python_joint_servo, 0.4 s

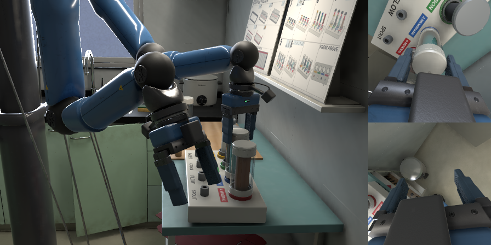R joints 42 -5 127 -1 -94 1, 377 -486 202, 34 -32 -88, -68 -73 0, 94. L joints -40 41 61 0 -102 157, 527 -159 186, 0 0 -100, 89 45 0, 66. Torso joints 824. Base. Camera 310 -1028 486, 7 96 -28, 100 -7 2
right.servo_j([0.734, -0.085, 2.208, -0.009, -1.633, 0.010])
right.gripper.move(0.094)
left.servo_j([-0.696, 0.713, 1.072, 0.001, -1.785, 2.732])
left.gripper.move(0.066)
torso.move(0.824)
base.move(0.000, 0.000, 0.000)

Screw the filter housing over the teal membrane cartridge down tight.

left.servo_j([-0.696, 0.714, 1.070, 0.002, -1.787, 2.927])
left.gripper.move(0.050)
